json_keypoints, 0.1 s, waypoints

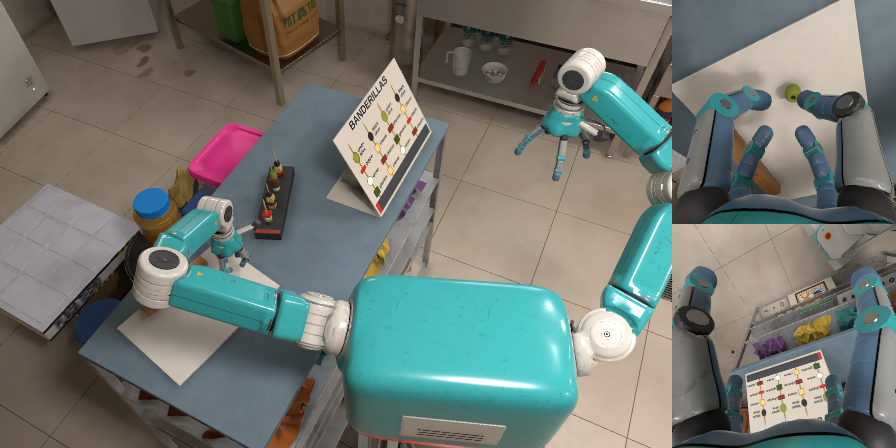R 439 -205 435, 0 0 -100, 0 100 0, 126, tips 0 -73 123, 72 0 123, 0 72 123, -72 0 123. L 311 559 103, 1 -1 -100, -19 -98 1, 35, tips 0 24 124, 24 0 123, 0 -24 123, -24 0 124. Base. Camera -491 124 1313, 61 11 -78, 12 -99 -5
{"right": {"points": [438.9, -205.3, 555.1, 438.7, -278.1, 434.9, 438.7, -132.0, 435.3], "thumb": [0.0, -72.6, 123.2], "index": [72.4, 0.0, 123.3], "middle": [0.0, 72.4, 123.3], "ring": [-72.4, 0.0, 123.3]}, "left": {"points": [309.4, 560.5, 222.7, 305.7, 532.6, 102.9, 316.2, 586.1, 102.5], "thumb": [0.0, 24.2, 123.6], "index": [23.5, 0.0, 123.2], "middle": [0.0, -23.8, 123.3], "ring": [-23.9, 0.0, 123.6]}, "base": [0.0, 0.0, 0.000]}

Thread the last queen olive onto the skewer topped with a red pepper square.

{"right": {"points": [439.9, -204.9, 555.2, 439.7, -277.9, 435.2, 439.8, -131.8, 435.2]}, "left": {"points": [294.1, 564.3, 200.3, 290.7, 536.3, 80.5, 300.4, 589.6, 80.0], "thumb": [0.0, 24.3, 123.6], "index": [23.6, 0.0, 123.1], "middle": [0.0, -23.4, 123.3], "ring": [-24.0, 0.0, 123.5]}, "base": [-0.1, 0.1, 0.000]}
